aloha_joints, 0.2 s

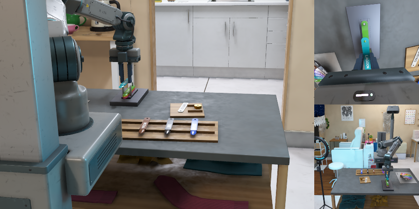R joints -29 68 -58 74 57 69 149, 687 -10 90, -1 0 -100, -2 -100 0, 19. Torso joints 565. Base. Camera -912 -427 508, 94 17 -30, 18 -98 -2
[-0.499, 1.182, -1.017, 1.286, 0.995, 1.209, 2.595, 0.17, 0.565, 0.000, 0.000, 0.000]

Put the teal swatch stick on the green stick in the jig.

[-0.463, 1.210, -1.006, 1.195, 0.996, 1.229, 2.634, 0.09, 0.565, 0.000, 0.000, 0.000]
